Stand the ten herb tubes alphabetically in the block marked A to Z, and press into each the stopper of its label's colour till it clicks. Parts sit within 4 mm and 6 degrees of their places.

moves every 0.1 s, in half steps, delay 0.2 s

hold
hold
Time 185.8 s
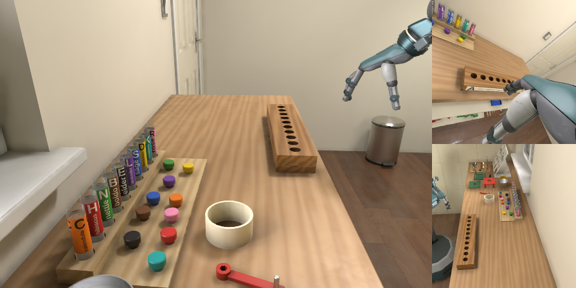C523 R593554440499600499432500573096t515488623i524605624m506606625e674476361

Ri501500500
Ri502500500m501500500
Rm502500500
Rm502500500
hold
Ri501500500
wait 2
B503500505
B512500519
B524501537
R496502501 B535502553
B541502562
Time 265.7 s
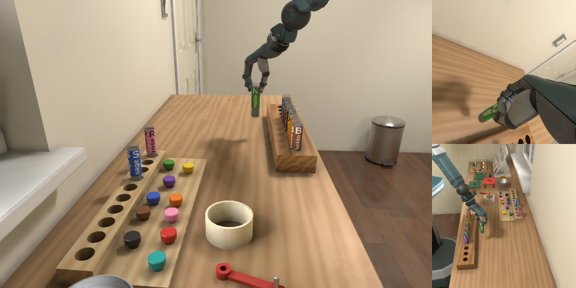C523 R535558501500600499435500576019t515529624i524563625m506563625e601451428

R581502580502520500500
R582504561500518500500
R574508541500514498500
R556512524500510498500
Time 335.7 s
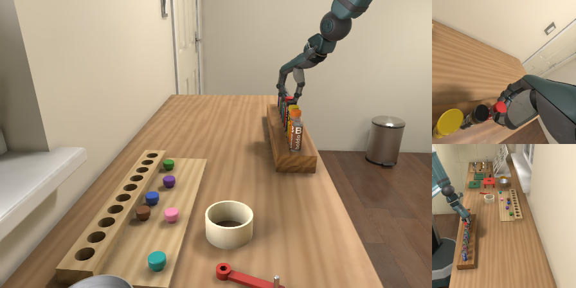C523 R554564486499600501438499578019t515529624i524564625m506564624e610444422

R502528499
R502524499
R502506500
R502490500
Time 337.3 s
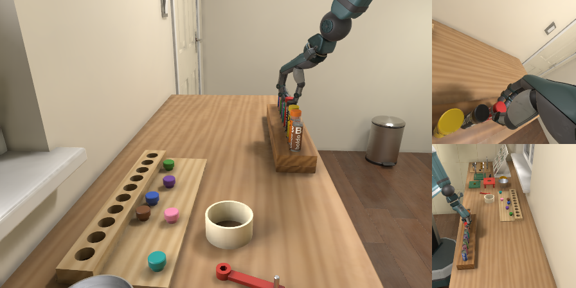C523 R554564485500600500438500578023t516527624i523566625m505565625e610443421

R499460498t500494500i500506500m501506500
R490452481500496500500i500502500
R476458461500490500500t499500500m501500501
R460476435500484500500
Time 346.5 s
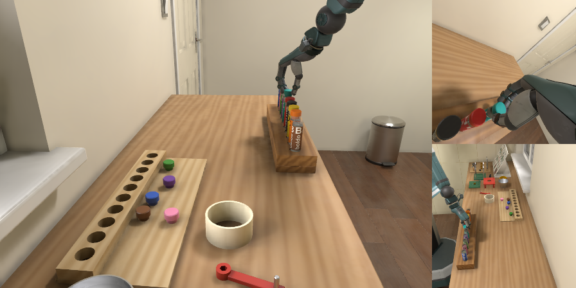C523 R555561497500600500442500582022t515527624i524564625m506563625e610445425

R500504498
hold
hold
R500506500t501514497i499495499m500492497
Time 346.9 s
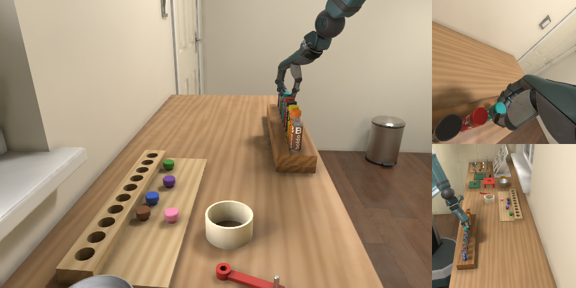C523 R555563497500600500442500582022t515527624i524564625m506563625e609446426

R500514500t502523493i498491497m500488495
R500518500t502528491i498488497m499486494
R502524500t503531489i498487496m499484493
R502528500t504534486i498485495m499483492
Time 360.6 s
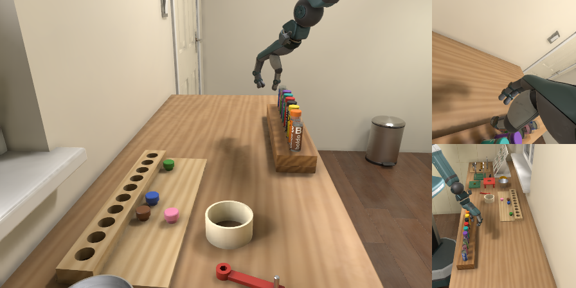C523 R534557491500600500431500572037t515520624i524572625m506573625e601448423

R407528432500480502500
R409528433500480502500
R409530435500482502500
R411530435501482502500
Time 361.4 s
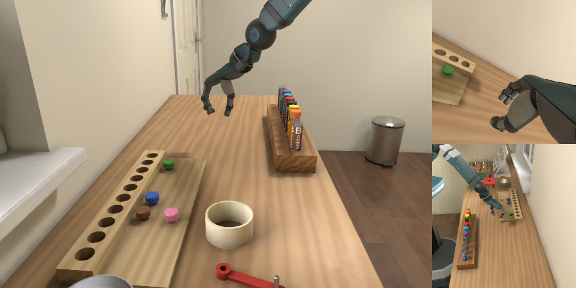C523 R496569464499600501413499550037t515520624i524572625m506573625e580461419

R411530435502484507500
R413530436501484504500
R417530436501486504500
R425528443501488506500
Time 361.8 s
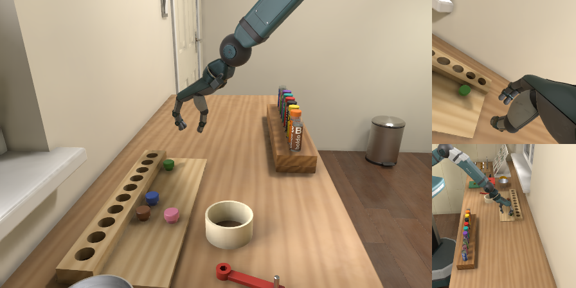C523 R477576450496600502408495538037t515520624i524572625m506573625e570471415

R438524452502490507500
R457518467502494507500
R474514479501496506500
R488508491
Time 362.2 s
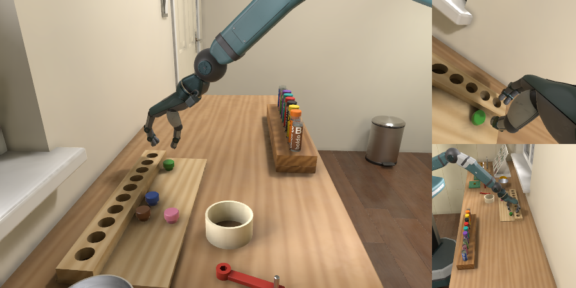C523 R462582439492600503405492530037t515520624i524572625m506573625e563481411

hold
hold
hold
R500516500
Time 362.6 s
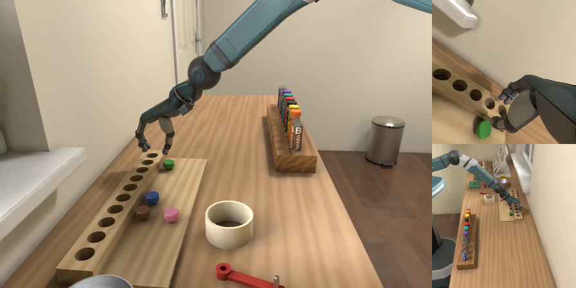C523 R460583438490599503405490529037t515520624i524572625m506573625e562482411

R500530502
R500526502
R502514500
R509504498
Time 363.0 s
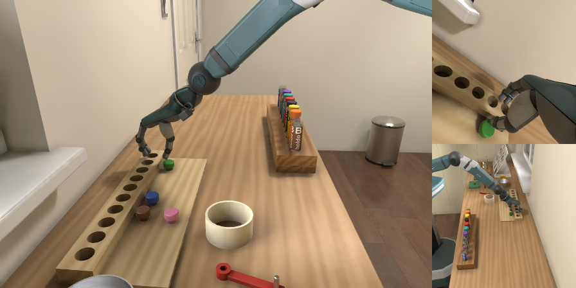C523 R460588438490599503405490529037t515520624i524572625m506573625e561485411

R515504496
R518504494
R520502495
R515494496500500500500t499498501
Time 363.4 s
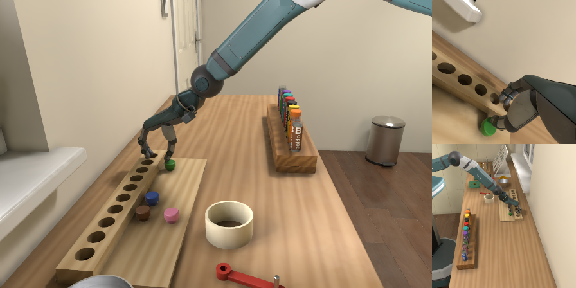C523 R463588437490599503405490529035t515522624i524572625m506573625e562483411

R513486497
R522486495499500496500
R533490492497500489500
R533494490495500486500
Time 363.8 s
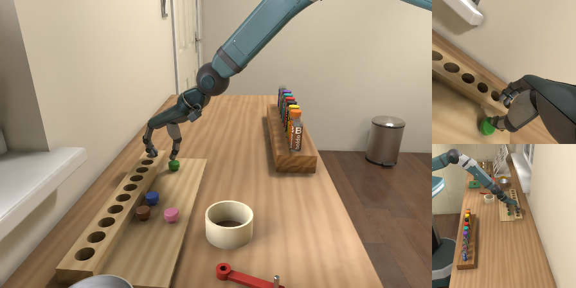C523 R466586436491600503405491529037t515520625i524572625m506573625e564479410

R525496492495500486500
R514498495
R504498499499500496500
hold
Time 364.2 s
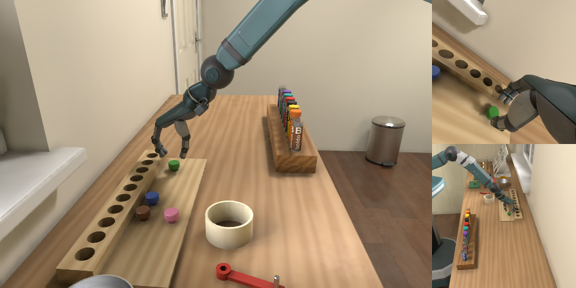C523 R472585434499600500404499529037t515520625i524572625m506573625e565476410

hold
R500512500t500502499
R500524500t501506499i499498500m500498500
R500530500t500502500i500499500
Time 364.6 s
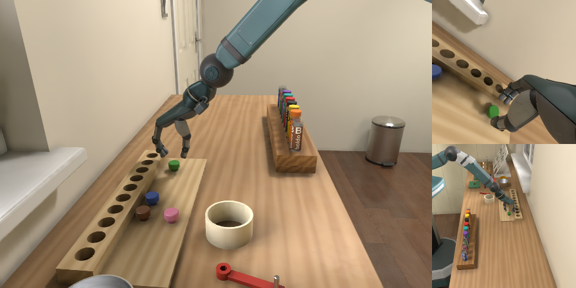C523 R472586434500600500404500529036t515522624i524572625m506573625e565476410

R500528500t500505500i500498500
R500518500t500498500i500499500
R500510500t500498500i500500501
Ri500501500
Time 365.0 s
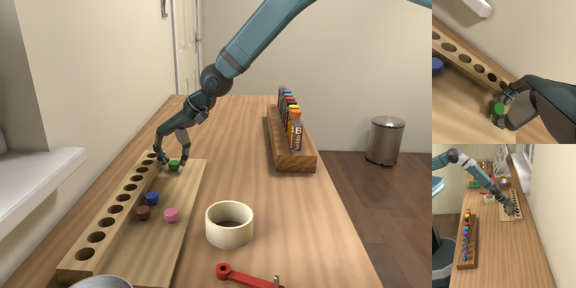C523 R472591434500600500404500529031t515524624i524570625m506571625e563480410

hold
R500502500t500504500i500493499m500496500
Ri500495500
R500502500t500504500i500496500m500496500
Rt500504500i500496500m500496500
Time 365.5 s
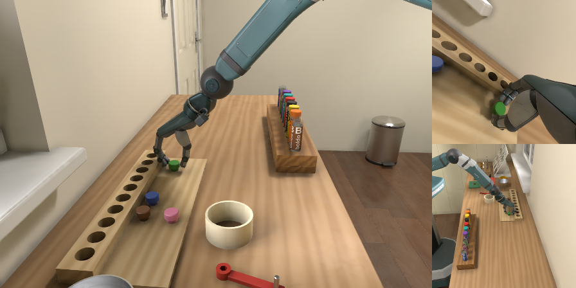C523 R472592434500600500404500529027t515525624i524566625m506568625e563480410

Rt500499500i500495500m500496500
Rt501500500i500499500m500501500
Rt501507498i499498499m500499499
Rt501514496i499497498m500496498
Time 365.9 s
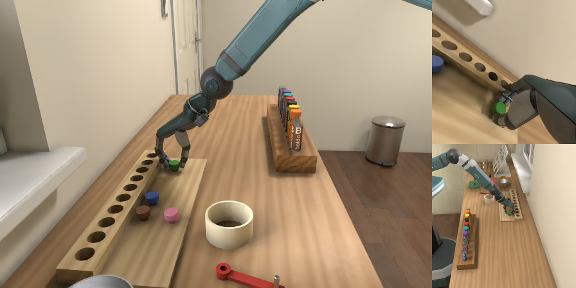C523 R472592434500600500404500529025t515525625i524564626m506565625e563480410

Rt501512498i499496499
Ri499495499
Ri499494499
hold
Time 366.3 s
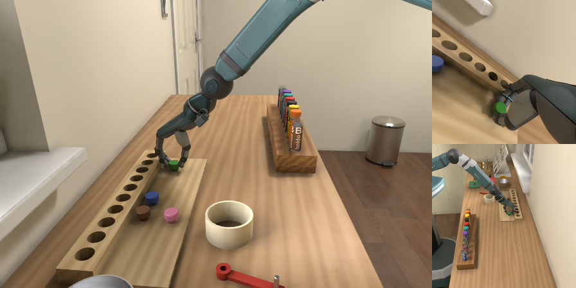C523 R472592434500600500404500529022t515528624i524566625m506566625e563480410

Rt501510497
Ri499494498m500495498
R500494500t501511497
R500486500
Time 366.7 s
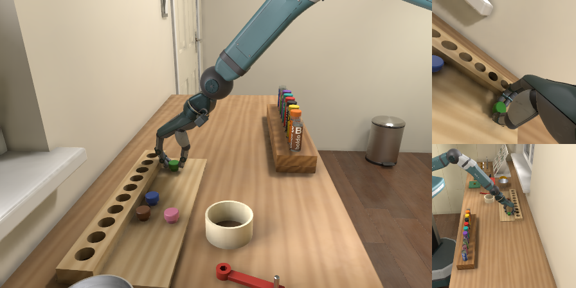C523 R472592434500600500404500529022t515528624i524565626m506566625e563480410

R500468500
R503452503t501512497
R517442514500502500500i499493498m499495498
R533440533500506500500
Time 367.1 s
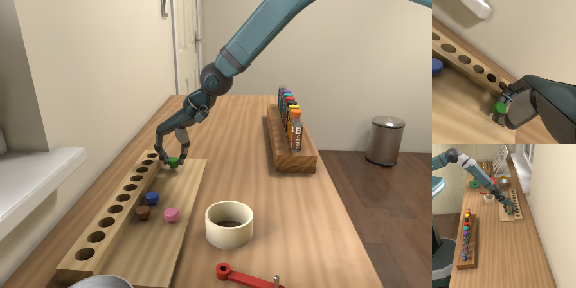C523 R472587434500600500404500529022t515528624i524565625m507565624e565476410

R555448553500512500500
R570458567500516500500t501514496m500494498
R577464574500518498500
R578468579500518498500t501515496i499492498m500493498
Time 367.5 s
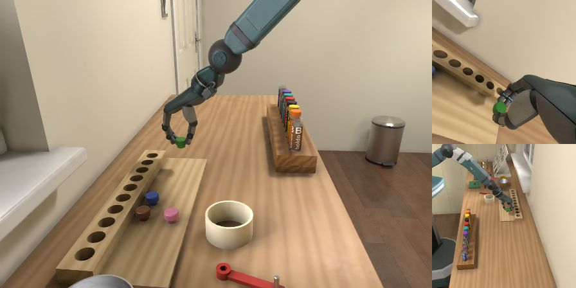C523 R480576442499600500406499535022t515528624i524565625m506565624e574465413

R578472579500518498500
R580472579500518498500
R581472582500520498500
R581472582500520500500
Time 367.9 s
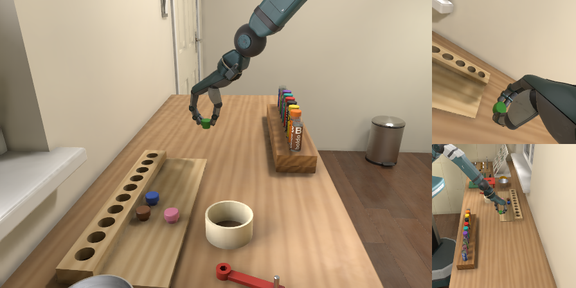C523 R498568460500600500413500549021t515529624i524565625m506565625e584457417

R579474581500520500500
R581476580500520498500
R581476580500520498500
R581476582500522500500
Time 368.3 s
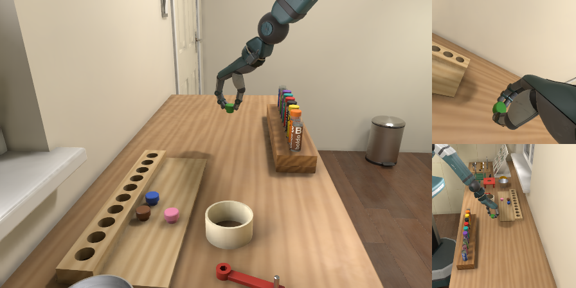C523 R515563477500600500421500561021t515529624i524565625m506565625e593452421

R581478582500522500500
R583478580500520498500
R583480580500520498500
R583482582500522500500
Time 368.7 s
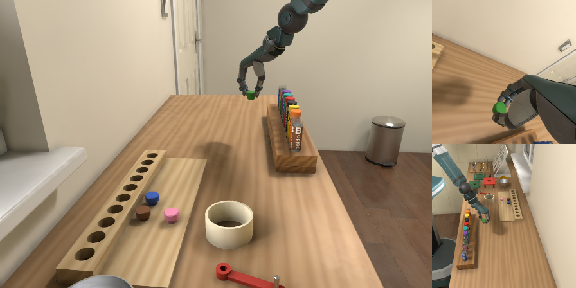C523 R531558493500600500432500573021t515529624i524565625m506565625e601449425

R583488582500522500500
R583492580500520498500
R574504569500518498500
R559514555500514500500
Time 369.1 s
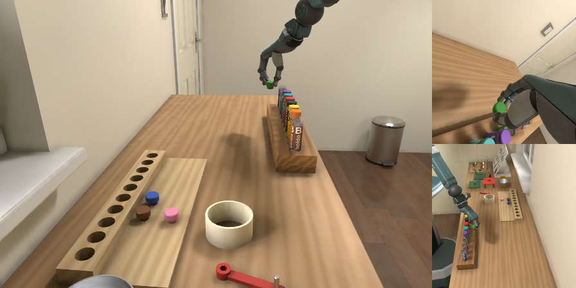C523 R546555508500600500442500582021t515529624i524565625m506565625e607449430

R539522536502508500500
R520526519502504500500t500514496
hold
R504506501
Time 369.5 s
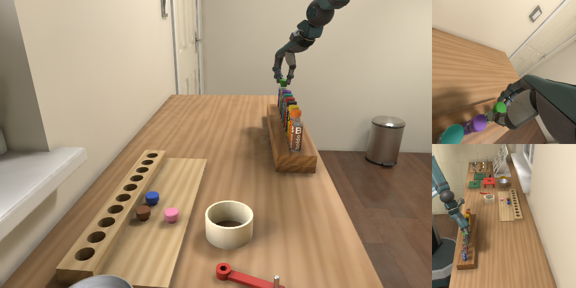C523 R556559518500600500450500587021t515529624i524565625m506565625e609452435

hold
hold
R500506500
R498512500
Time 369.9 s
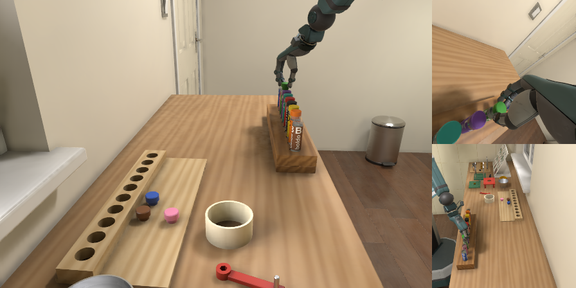C523 R557560518500600500450500587021t514529624i524565625m506565625e609452435

R498516500
R500516500
hold
hold
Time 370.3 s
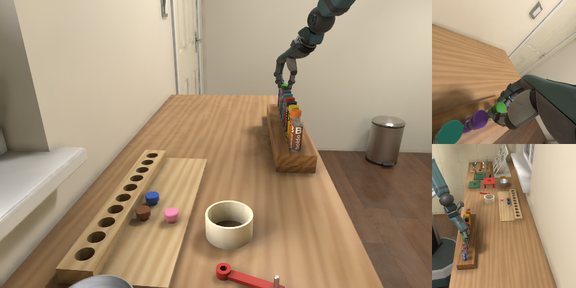C523 R557562518500600500450500587021t514529624i524565625m506565625e608453437

R500500500
hold
R500502500t502518494i499490497m500492497
R500506500t503530488i498484495m500486494
R500514500t504536484i497481493m499483492
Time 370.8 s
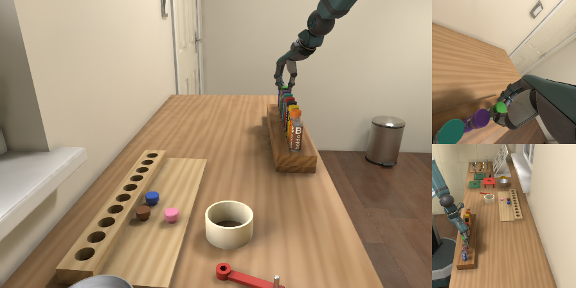C523 R557563518500600500450500587021t514529624i524565625m506565625e608453437

R500518500t504537484i497480493m499482492
R500524498
R500528498
R500530498t506537483
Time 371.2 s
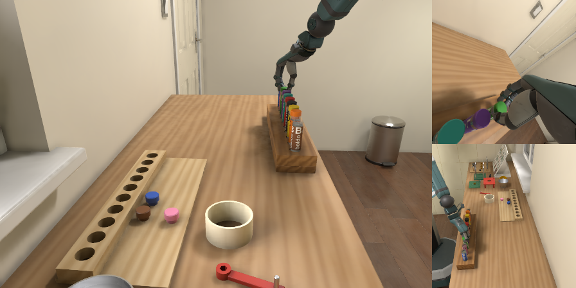C523 R557564518499600501450499587019t514530624i525563625m506565624e608454438

hold
R500520498
R501502496
R500486498
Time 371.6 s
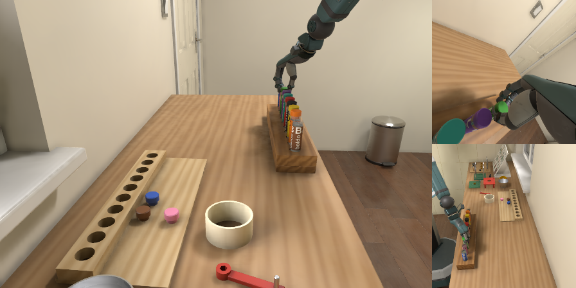C523 R557565518499600501450499587018t513529624i526562625m506564624e608455438

R500484500
hold
hold
hold
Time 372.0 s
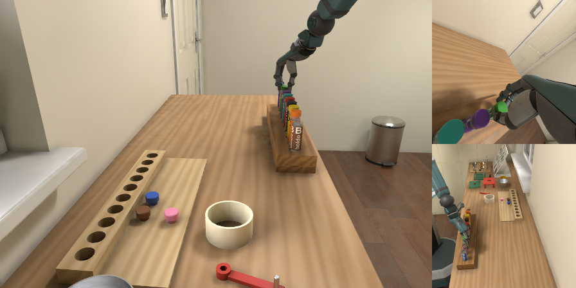C523 R557563518500600500450500587019t514529624i526562625m506564624e608453437

R500508500
R500514500t504529489i496487495m500486495
R500512500t501510498i498495499m500495499
R500506500t500499500i500501500m500501500
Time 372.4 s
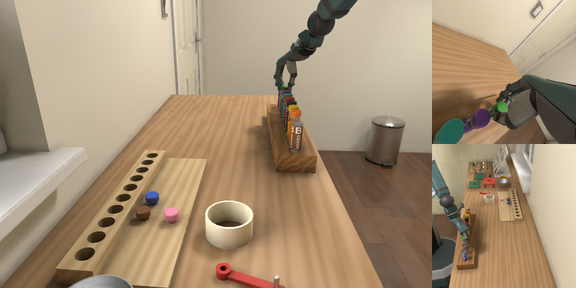C523 R557565518500600500450500587019t513529624i526563625m506565624e608454437

Rt500497500i501503500m500503500
R500498498t500501500i501500500m500501500
R500480500t500499500i500502500m500502500
R499458498t501493500i499508500m500507500
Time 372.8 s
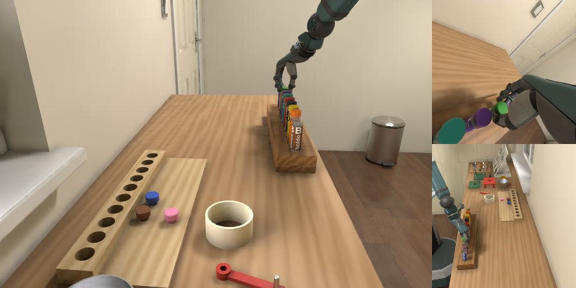C523 R557564518500600500450500587024t513526624i527565625m506567624e608454437

R488452481500496500500t502492500i498508500m500508501
R475458459500492500500t502495500m500504501
R461476433500486500500t501499500
R450494412498482500500t500501500m500499500
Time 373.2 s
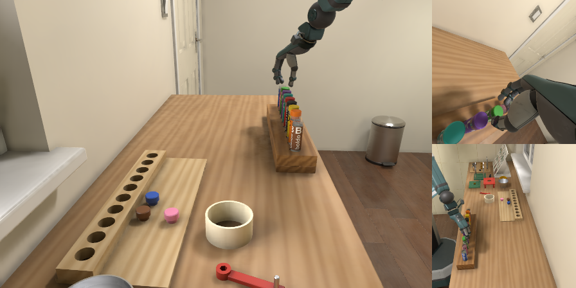C523 R554556514500600500448499585038t515520624i525572625m506574625e609449432

R444506402498480500500i499500500
R440512401500480500500
R440516401500478500500
R440518401498478500500
